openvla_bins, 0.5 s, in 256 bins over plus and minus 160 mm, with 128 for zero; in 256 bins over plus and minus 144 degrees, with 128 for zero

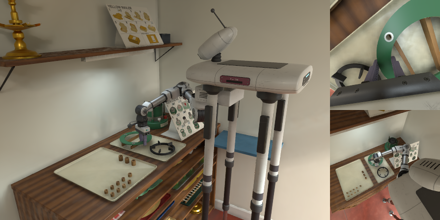R -145 216 1646, 2 95 31, -60 -24 76, 34. Base. Camera 1613, -2 -95 -31

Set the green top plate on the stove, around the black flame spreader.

139 62 158 128 122 126 56 128 128 128
